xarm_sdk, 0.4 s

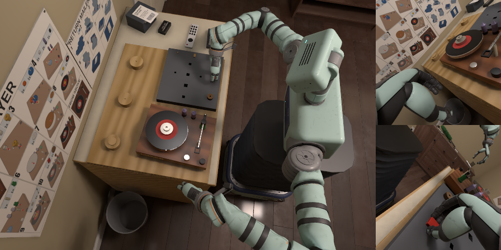R 426 -199 53, 0 0 -100, 0 100 0, 14, tips 13 25 105, 20 53 105, 5 51 106. L 457 357 164, -4 -13 -99, -94 33 0, 38, tips 12 -14 104, 18 -64 105, 3 -65 105. Base. Camera 488 503 1095, 2 -39 -92, -99 -15 4
right.set_servo_cartesian([425.7, -199.1, 52.6, -179.8, 0.1, 179.9])
right.set_gripper_position(147)
right.move_thumb(13.0, 25.4, 104.7)
right.move_index(19.9, 52.6, 105.4)
right.move_middle(5.0, 51.3, 105.5)
left.set_servo_cartesian([457.1, 357.4, 164.3, -179.8, -7.9, -109.5])
left.set_gripper_position(398)
left.move_thumb(12.2, -14.2, 104.4)
left.move_index(17.5, -64.4, 105.3)
left.move_middle(3.1, -64.7, 105.4)
base.move(0.0, 0.0, 0.0)

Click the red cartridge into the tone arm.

right.set_servo_cartesian([425.5, -198.7, 83.5, -179.8, 0.2, 179.9])
right.set_gripper_position(0)
right.move_thumb(13.8, 35.5, 101.8)
right.move_index(19.0, 48.3, 104.4)
right.move_middle(5.1, 45.7, 103.5)
left.set_servo_cartesian([457.2, 357.5, 164.3, -179.8, -7.9, -109.5])
left.set_gripper_position(402)
left.move_thumb(12.4, -14.2, 104.5)
left.move_middle(3.1, -64.8, 105.4)
base.move(0.0, 0.1, 0.0)
